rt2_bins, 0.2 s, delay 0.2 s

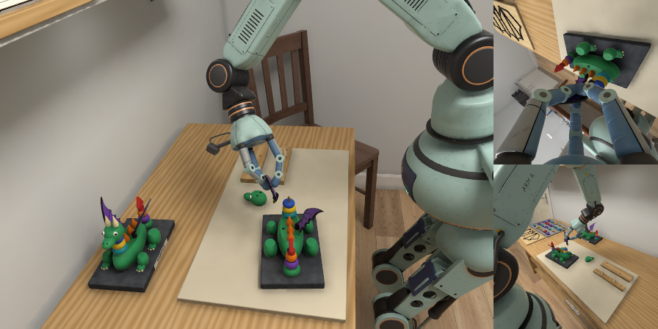R 385 231 174, -40 53 -75, -45 -83 -34, 1, tips 0 -7 146, 6 3 146, -10 6 146. Base. Camera 243 934 684, 22 -81 -54, -98 -20 -8

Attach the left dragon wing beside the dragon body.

0 127 131 115 128 137 124 255 128 128 128 128 128 128 128 128 128 128 128 128
